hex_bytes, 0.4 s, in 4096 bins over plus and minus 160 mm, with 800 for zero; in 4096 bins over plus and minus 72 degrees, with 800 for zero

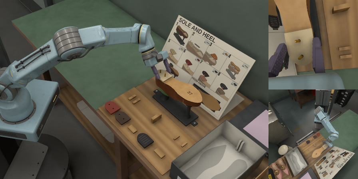R 109 933 958, 40 77 -50, -77 -1 -64, 54. Base. Camera 1073, 0 73 68, 100 0 0

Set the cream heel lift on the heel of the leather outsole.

8008008008008008000C4800800800
